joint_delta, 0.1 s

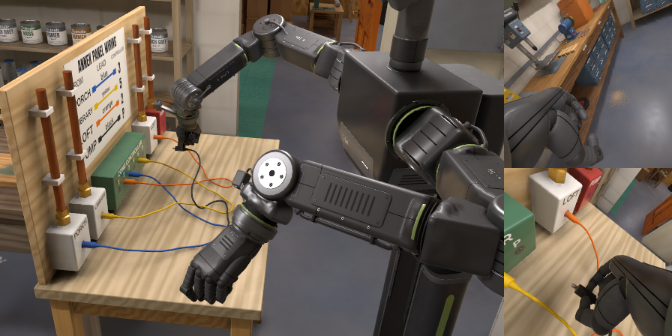R joints 107 67 -134 96 -104 72 -38, 478 -445 88, 19 27 -95, -27 -91 -31, 2, tips 15 28 90, 15 48 92, 5 37 53, -8 36 47, -18 35 43. L joints 131 79 -130 130 -120 74 -94, 462 330 243, 6 -11 -99, -87 -50 1, 13, tips 14 -21 90, 14 -58 92, 5 -37 62, -8 -34 55, -18 -33 50. Torso joints 797. Base. Camera 511 858 735, -17 -86 -47, -99 17 4

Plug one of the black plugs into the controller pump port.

R477492514466504488492498t503518489i504482488m500500500r500500500l500500500 L500501500501499500500501t500500500i500499500m500500500l500500500 B500500500
